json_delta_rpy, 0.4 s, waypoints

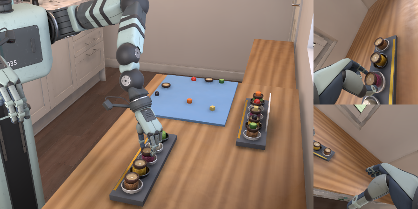R 511 -236 284, 0 0 -100, 100 0 0, 81, tips 13 -10 103, 18 89 104, 3 90 105, -11 90 102. L 590 95 58, 0 0 -100, -98 21 0, 22, tips 13 -14 104, 12 -61 106, 5 -37 58, -8 -35 51. Base. Camera 1221 -558 639, -61 66 -43, 74 67 0

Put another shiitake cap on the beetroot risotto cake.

{"right": {"position": {"x": -0.1, "y": -0.1, "z": 0.1}, "rotation": {"roll": -0.1, "pitch": 0.0, "yaw": 0.0}}, "left": {"position": {"x": -0.3, "y": -0.5, "z": -0.8}, "rotation": {"roll": -0.1, "pitch": 0.0, "yaw": 0.0}, "grip": 0.31, "thumb": {"thumb_x": -0.2, "thumb_y": 2.1, "thumb_z": 0.0}, "index": {"index_x": -0.3, "index_y": -1.5, "index_z": 0.0}, "middle": {"middle_x": -0.1, "middle_y": 0.0, "middle_z": 0.0}, "ring": {"ring_x": 0.0, "ring_y": 0.0, "ring_z": -0.1}}, "base": {"forward": -0.1, "left": 0.0, "turn_left": 0.0}}
